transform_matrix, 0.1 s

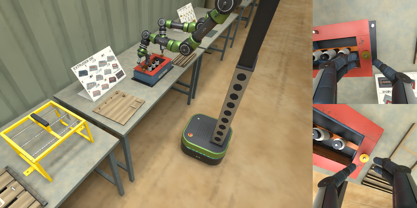R 621 -76 1022, 3 -7 -100, 49 -87 8, 40, tips 0 -29 145, 12 28 146, -12 28 146. L 641 227 1022, -2 -8 -100, 27 96 -8, 40, tips 0 29 146, 12 -27 147, -12 -28 146. Base. Camera -101 1384 1846, 34 -64 -68, -88 -48 1
right matrix: 0.873 0.487 0.029 0.621 0.488 -0.870 -0.074 -0.076 -0.010 0.079 -0.997 1.022; gripper: 0.040; thumb: 0.000 -0.029 0.145; index: 0.012 0.028 0.146; middle: -0.012 0.028 0.146
left matrix: -0.963 0.268 -0.016 0.641 0.268 0.960 -0.079 0.227 -0.006 -0.080 -0.997 1.022; gripper: 0.040; thumb: 0.000 0.029 0.146; index: 0.012 -0.027 0.147; middle: -0.012 -0.028 0.146
base: 0.000 0.000 0.000

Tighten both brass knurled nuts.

right matrix: 0.873 0.487 0.026 0.622 0.487 -0.870 -0.075 -0.076 -0.014 0.078 -0.997 1.054; middle: -0.012 0.028 0.147
left matrix: -0.963 0.267 -0.020 0.641 0.268 0.960 -0.079 0.226 -0.002 -0.081 -0.997 1.054; index: 0.012 -0.027 0.146
